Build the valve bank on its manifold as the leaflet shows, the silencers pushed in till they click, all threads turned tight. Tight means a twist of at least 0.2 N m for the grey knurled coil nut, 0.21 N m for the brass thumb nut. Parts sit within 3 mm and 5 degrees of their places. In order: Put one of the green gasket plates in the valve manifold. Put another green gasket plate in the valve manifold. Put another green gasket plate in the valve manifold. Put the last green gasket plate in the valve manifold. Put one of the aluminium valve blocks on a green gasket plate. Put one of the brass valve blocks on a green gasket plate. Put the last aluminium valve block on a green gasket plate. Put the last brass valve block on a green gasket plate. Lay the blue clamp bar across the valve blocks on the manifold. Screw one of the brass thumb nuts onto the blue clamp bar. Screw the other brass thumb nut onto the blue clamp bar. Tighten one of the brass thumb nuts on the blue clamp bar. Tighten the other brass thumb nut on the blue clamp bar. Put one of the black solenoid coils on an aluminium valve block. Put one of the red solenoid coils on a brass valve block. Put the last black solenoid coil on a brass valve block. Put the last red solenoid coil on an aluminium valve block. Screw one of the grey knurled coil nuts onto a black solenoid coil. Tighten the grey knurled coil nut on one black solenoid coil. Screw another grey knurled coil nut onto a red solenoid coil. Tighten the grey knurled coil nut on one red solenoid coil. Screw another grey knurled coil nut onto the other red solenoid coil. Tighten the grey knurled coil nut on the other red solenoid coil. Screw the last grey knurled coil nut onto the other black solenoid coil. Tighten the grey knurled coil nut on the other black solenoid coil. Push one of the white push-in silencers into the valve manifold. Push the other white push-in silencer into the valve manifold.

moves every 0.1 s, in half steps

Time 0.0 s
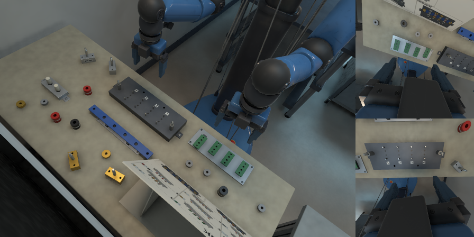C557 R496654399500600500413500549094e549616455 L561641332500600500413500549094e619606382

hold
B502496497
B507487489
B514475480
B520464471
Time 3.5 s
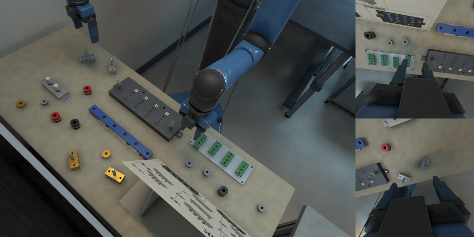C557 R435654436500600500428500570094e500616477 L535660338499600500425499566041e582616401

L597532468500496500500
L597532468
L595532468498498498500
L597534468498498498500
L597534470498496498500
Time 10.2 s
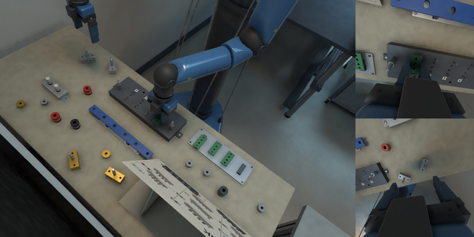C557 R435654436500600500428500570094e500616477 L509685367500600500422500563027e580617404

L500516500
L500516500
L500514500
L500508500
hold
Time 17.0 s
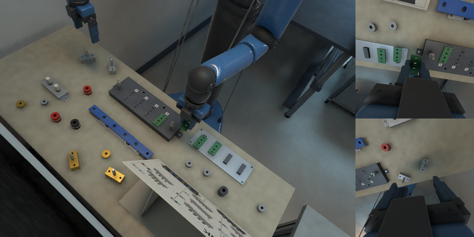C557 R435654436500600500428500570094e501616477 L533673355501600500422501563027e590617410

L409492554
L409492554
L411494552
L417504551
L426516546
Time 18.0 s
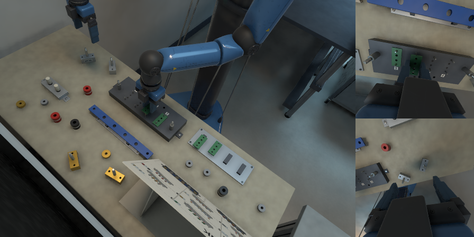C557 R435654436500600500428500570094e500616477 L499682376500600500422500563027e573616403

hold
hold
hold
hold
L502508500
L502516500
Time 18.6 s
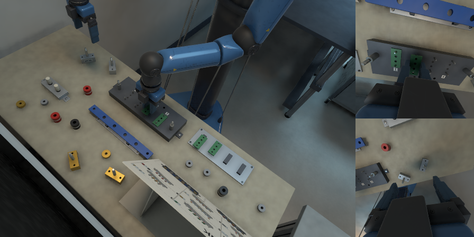C557 R435654436500600500428500570094e500616477 L499683376500600500422500563027e573616403

L502520500
L500518500
L500516500
L500514500
L500508500
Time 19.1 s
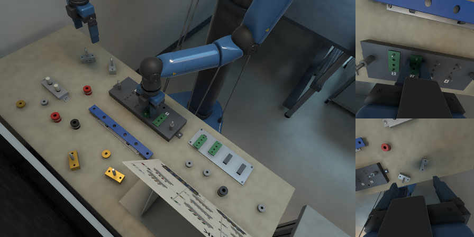C557 R435654436500600500428500570094e500616477 L499688376500600500422500563027e573616402

hold
hold
L500500502500500500510
L500500502500500500509
hold
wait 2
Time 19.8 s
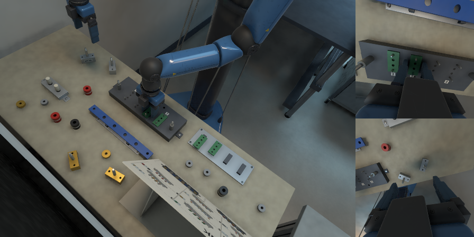C557 R435654436500600500428500570094e500616477 L499689376500600500422500563036e573616402

hold
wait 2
L502474498
L506448497500500500505
L525432486
L546428474
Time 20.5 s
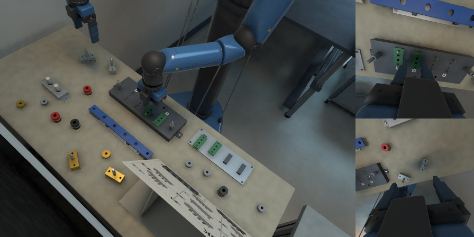C557 R435654436500600500428500570094e500616477 L501679374500600500422500563041e576616403

L570450460
L587478449500498498500
L595496446
L595502446
L595506444
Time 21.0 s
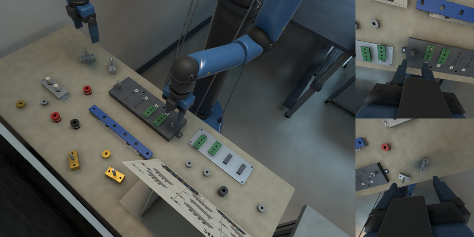C557 R435654436500600500428500570094e500616477 L524673361500600501422500562041e588617408

L595506446
L591512450498498500500
L580524453
L559542465
L536554481
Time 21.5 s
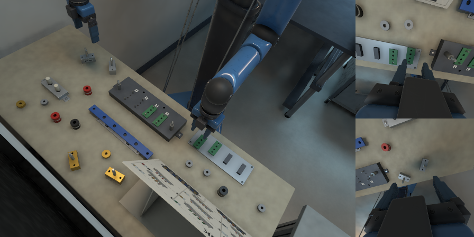C557 R435654436500600500428500570094e500616477 L546678349499600500421499562041e592617414

L517548491
L506536497
L502518500
hold
L500500500
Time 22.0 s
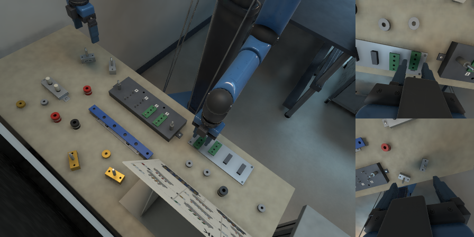C557 R435654436500600500428500570094e500616477 L548686348500600500421500562041e592617414

hold
hold
hold
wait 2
L498498502
hold
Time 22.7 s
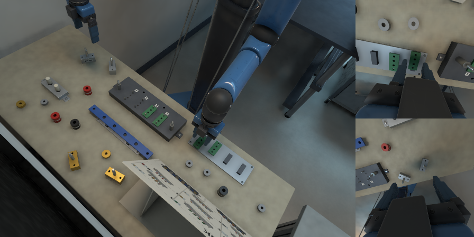C557 R435654436500600500428500570094e500616477 L548686348500600500421500562041e592617414

L500500500
hold
hold
L500512498500502500500
L502524498500504500500
L502526498
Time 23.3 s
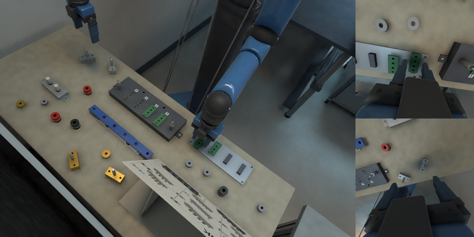C557 R435654436500600500428500570094e500616477 L548689348500600500422500563041e591617414

L500520500
L500510500
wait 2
L500498500500500500476
L500500500
hold
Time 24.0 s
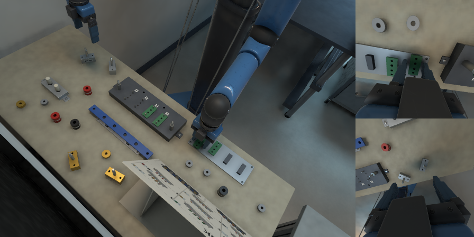C557 R435654436500600500428500570094e500616477 L548692347500600500422500563040e591617413

hold
L500500500
hold
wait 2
L500478500
L498454502
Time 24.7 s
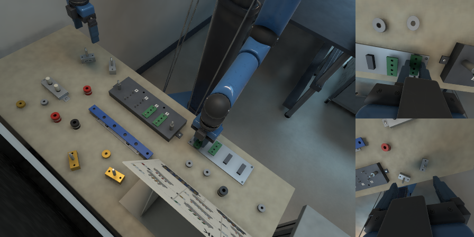C557 R435654436500600500428500570094e500616477 L548692347500600500423500563027e591617413

L487432509
L472422518
L451436532
L430458544
L419478551
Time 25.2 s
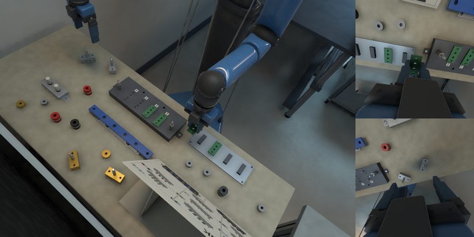C557 R435654436500600500428500570094e500616477 L537673354500600499422501563027e592617413

L415492553
L413496555
L413496555
L413496555
L413496555
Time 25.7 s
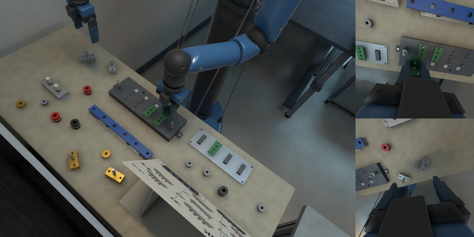C557 R435654436500600500428500570094e500616477 L514672368500600499422501563027e584617406

L413496555
L413498555
L419508551
L432520544
L453538530
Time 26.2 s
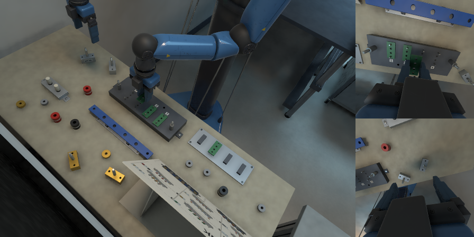C557 R435654436500600500428500570094e500616477 L492673382501600500422501563027e569615403

L472550518
L489544507
L498530502
L500516500
hold
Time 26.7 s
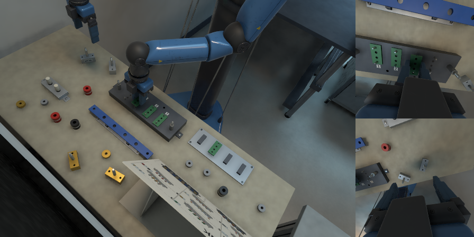C557 R435654436500600500428500570094e500616477 L488683384500600500422500563027e565614403

hold
hold
hold
L500508500
L500516498
L500520498
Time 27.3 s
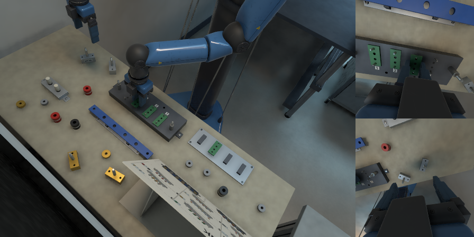C557 R435654436500600500428500570094e500616477 L488685384500600500422500563027e565614402

L500518500
L500516500
L500514500
L502510500
hold
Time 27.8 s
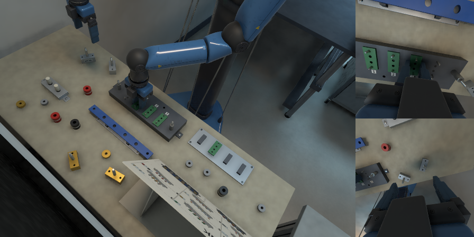C557 R435654436500600500428500570094e500616477 L488689384500600500422500563027e564614402

hold
L500500500500500500510
L500500500500500500509
hold
hold
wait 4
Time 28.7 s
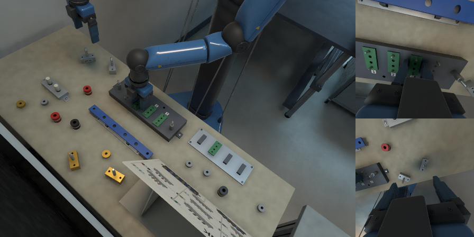C557 R435654436500600500428500570094e500616477 L488689384500600500422500563036e564614402

L500476500
L504452498
L521434490
L540428477500500498505
L561446463
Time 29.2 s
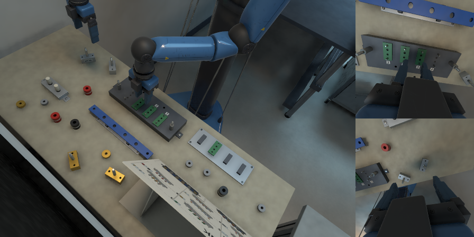C557 R435654436500600500428500570094e500616477 L492676382500600500422500563036e570615403

L580472453
L589492450500498500500
L591500450
L591502448
L589502448
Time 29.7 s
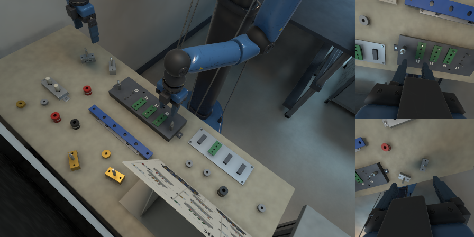C557 R435654436500600500428500570094e500616477 L516672368500600501422499562041e586617407

L589504448
L589504448
L591504448
L591502448
L589502448498498498500
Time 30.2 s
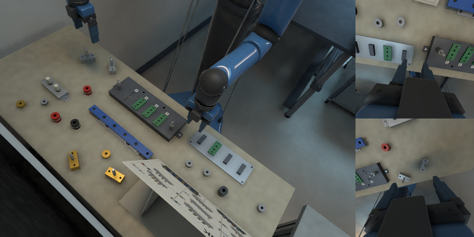C557 R435654436500600500428500570094e500616477 L540673354499600501422499562041e593617414

L589506450
L582514453
L572524458
L551540470
L530552483
